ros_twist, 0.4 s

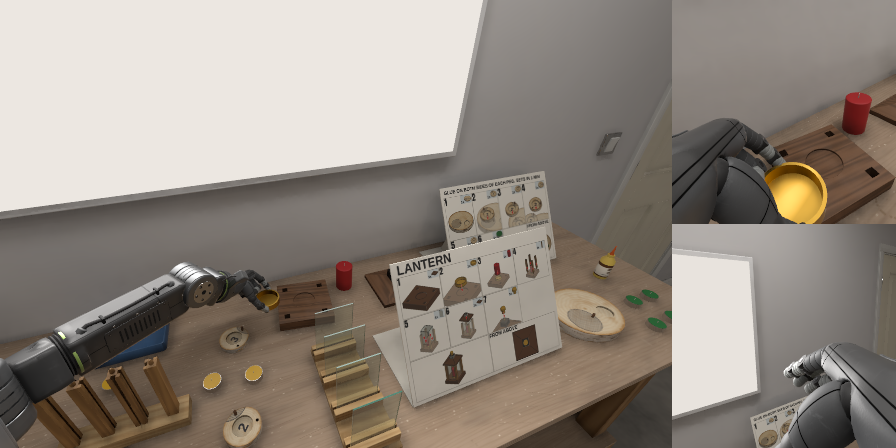R 508 -214 675, 37 69 -62, 92 -19 33, 81, tips 13 -10 103, 18 89 104, 3 89 105, -11 90 102, -24 88 86. L 590 372 126, 23 -52 -82, -91 -42 1, 36, tips 13 -6 105, 13 -71 106, 6 -38 52, -9 -36 47, -18 -35 43. Base. Head 20 31. Camera 138 32 662, 80 29 -52, 34 -94 0

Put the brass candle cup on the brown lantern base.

right_twist: {linear: {x: 0.001, y: -0.001, z: 0.000}, angular: {x: 0.00, y: 0.00, z: 0.00}}
right_gripper: {position: 0.081}
right_thumb: {thumb_x: 0.000, thumb_y: 0.000, thumb_z: 0.000}
right_index: {index_x: 0.000, index_y: 0.000, index_z: 0.000}
right_middle: {middle_x: 0.000, middle_y: 0.000, middle_z: 0.000}
right_ring: {ring_x: 0.000, ring_y: 0.000, ring_z: 0.000}
right_little: {little_x: 0.000, little_y: 0.000, little_z: 0.000}
left_twist: {linear: {x: 0.120, y: -0.039, z: -0.047}, angular: {x: 0.01, y: 0.00, z: 0.65}}
left_gripper: {position: 0.020}
left_thumb: {thumb_x: 0.000, thumb_y: 0.000, thumb_z: 0.000}
left_index: {index_x: 0.000, index_y: 0.000, index_z: 0.000}
left_middle: {middle_x: 0.000, middle_y: 0.000, middle_z: 0.000}
left_ring: {ring_x: 0.000, ring_y: 0.000, ring_z: 0.000}
left_little: {little_x: 0.000, little_y: 0.000, little_z: 0.000}
cmd_vel: {linear: {x: 0.000, y: 0.000}, angular: {z: 0.000}}
head: {pan: 0.00, tilt: 0.00}
